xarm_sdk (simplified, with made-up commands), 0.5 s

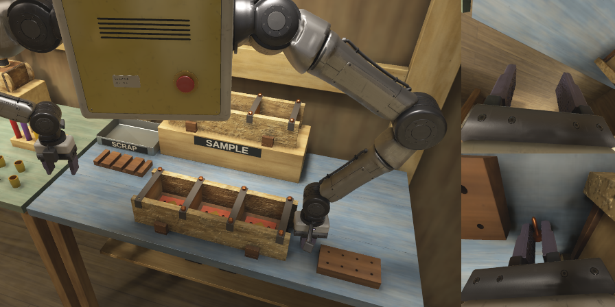R -1 -392 26, 0 0 -100, 9 100 0, 14. L 129 345 190, 0 0 -100, 0 -100 0, 61. Base. Camera -714 -141 888, 80 -2 -60, 0 -100 2
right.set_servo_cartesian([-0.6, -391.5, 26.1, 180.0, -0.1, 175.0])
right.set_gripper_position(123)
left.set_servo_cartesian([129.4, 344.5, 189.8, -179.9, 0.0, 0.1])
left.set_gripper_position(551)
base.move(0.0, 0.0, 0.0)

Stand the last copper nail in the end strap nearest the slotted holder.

right.set_servo_cartesian([45.5, -423.5, 24.0, 180.0, 0.0, 175.0])
right.set_gripper_position(0)
left.set_servo_cartesian([129.6, 344.5, 189.8, -179.9, 0.0, 0.1])
